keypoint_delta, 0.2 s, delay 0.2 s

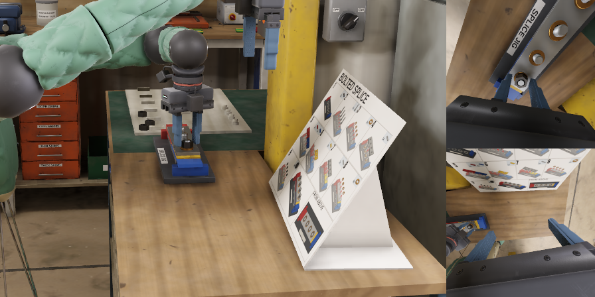R 73 249 1338, 0 100 0, 28 0 -96, 110. L -68 500 1625, 0 100 0, 86 0 52, 36. Camera 581, 1 30 95, 100 -3 0

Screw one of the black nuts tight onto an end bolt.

R500500500500500500500500500 L501501500479499520518499481
